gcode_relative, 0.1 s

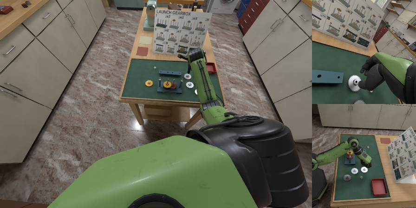R 571 -410 82, 1 0 -100, 65 -76 1, 23, tips 15 28 125, 24 66 126, 6 66 126, -10 40 65. Base. Camera 110 -18 639, 43 -13 -89, -29 -96 0

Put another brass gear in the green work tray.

G91 G1 X-3.3 Y11.8 Z16.7 A0.1 B0.2 C1.0 S23.5
